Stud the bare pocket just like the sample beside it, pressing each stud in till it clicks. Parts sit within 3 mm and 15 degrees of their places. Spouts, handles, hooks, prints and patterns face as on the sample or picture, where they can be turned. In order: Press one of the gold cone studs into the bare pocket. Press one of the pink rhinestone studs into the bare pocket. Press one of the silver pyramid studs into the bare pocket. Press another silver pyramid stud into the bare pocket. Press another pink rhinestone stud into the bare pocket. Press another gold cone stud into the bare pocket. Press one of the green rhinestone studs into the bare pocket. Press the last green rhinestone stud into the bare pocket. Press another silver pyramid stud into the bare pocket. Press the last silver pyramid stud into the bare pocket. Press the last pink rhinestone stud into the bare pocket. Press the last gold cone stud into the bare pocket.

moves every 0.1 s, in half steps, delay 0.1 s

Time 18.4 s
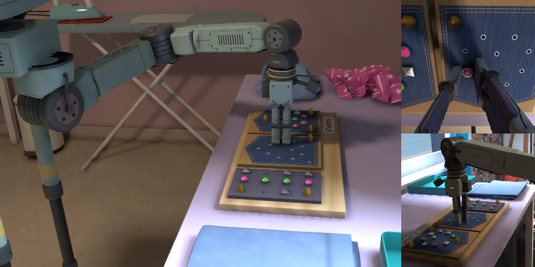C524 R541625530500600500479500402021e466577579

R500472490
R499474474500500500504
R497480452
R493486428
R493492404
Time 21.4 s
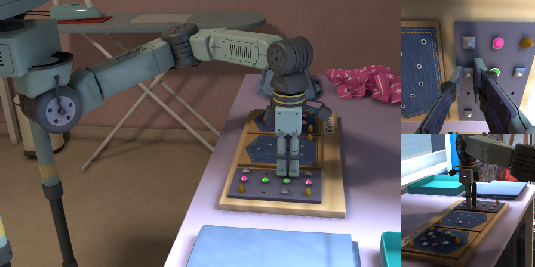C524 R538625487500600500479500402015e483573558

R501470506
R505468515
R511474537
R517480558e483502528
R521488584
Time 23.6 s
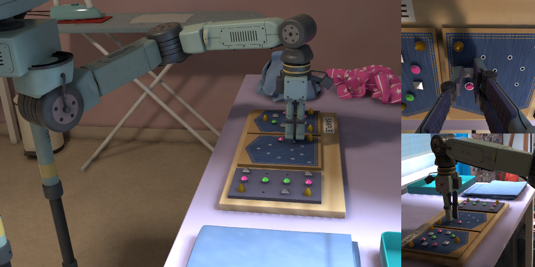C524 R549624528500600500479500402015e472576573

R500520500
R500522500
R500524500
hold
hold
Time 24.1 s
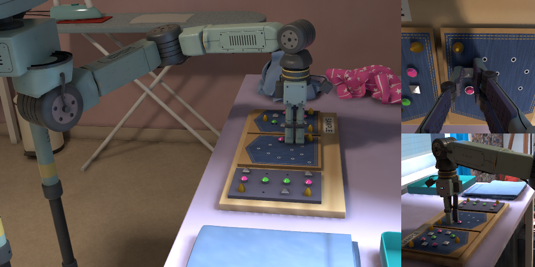C524 R549626529501600500479500402015e472577574

R500516498
R500506498
R500500498
R500496500
R500494500
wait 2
R500494498500500500510
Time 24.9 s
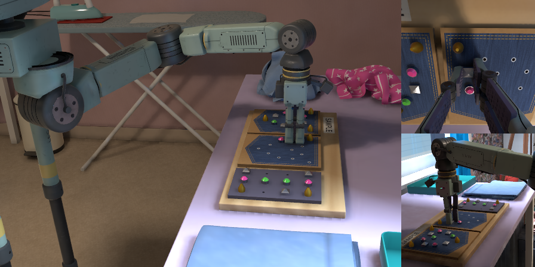C524 R549626529500600500479500402015e471577574

R500494498500500500505
hold
hold
R500496502
R500486500
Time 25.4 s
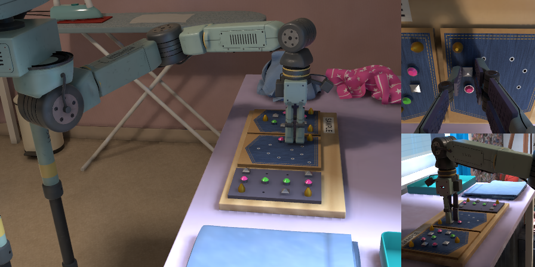C524 R549625528500600500479500402020e472576573

R498478498
R495474493
R485474482500500500504
R470480467
R455488451
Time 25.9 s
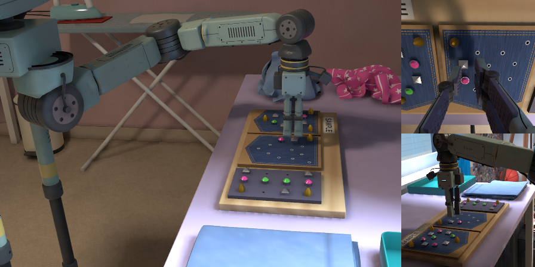C524 R546619525500600500479500402024e471573573

R442492437
R436496428e498496500
R431498425e502500498
R434502427
R434502429
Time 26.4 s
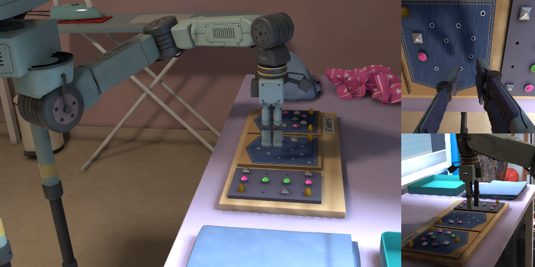C524 R530618507501600500479501402024e470571573

R436502430
R442504437
R457506453
R475506472
R487506486
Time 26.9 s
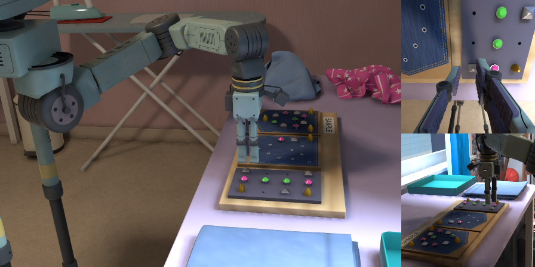C524 R517619492501600500479501402024e472570570

hold
hold
hold
R500514500
R500528502
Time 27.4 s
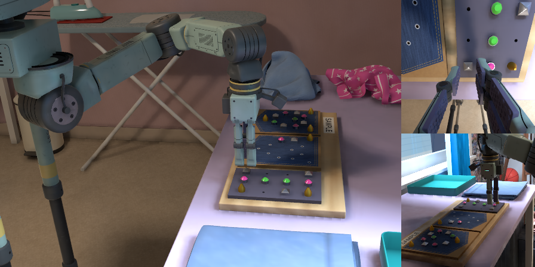C524 R516621492500600500479500402024e473570570

R502530502
R502522500
R500514498
R500508500500500500476
hold
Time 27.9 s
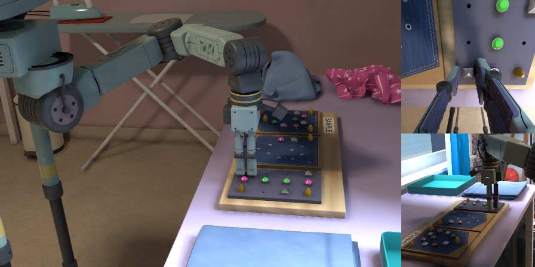C524 R516626492500600500479500402023e473573571

R500498500
hold
hold
hold
R500498500
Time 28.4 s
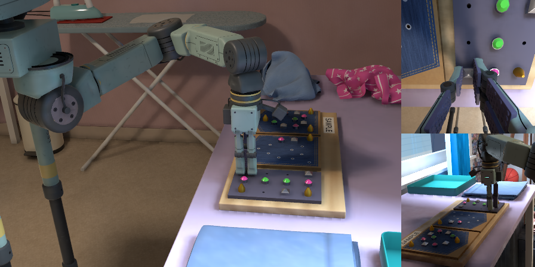C524 R516626492500600500479500402015e473573571

R500490500
R500480502
R503470506
R506468513
R516474530
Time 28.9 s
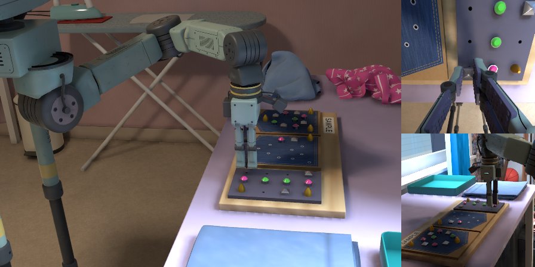C524 R517620493500600500479500402015e472570571

R525482548
R535488569
R541494582
R544500587
R544502585
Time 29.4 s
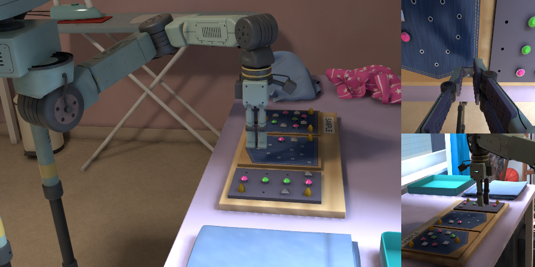C524 R526617511500600500479500402015e466571577

R541504578
R535508567
R522510545
R513510526
R506506509
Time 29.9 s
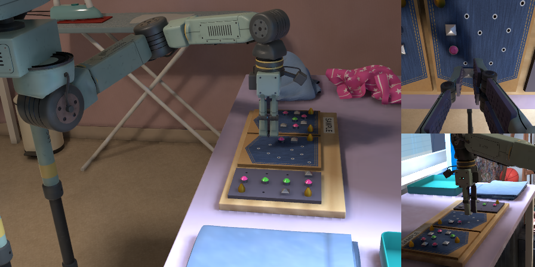C524 R533619526500600500479500402015e463573581

hold
R500500500
hold
R500502500e500508502
R502516498
R502528498
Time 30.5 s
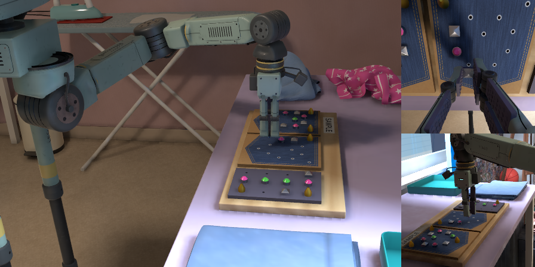C524 R534621526500600500479500402015e463575581

R502528498
R500520500
R500518500
R500520500
R500522500
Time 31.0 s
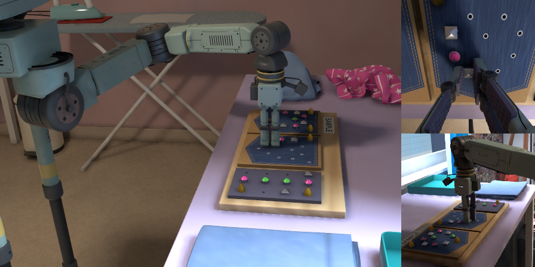C524 R534626526500600500479500402015e463577581

R500528500
R500528500
hold
hold
R500518500
R500508500
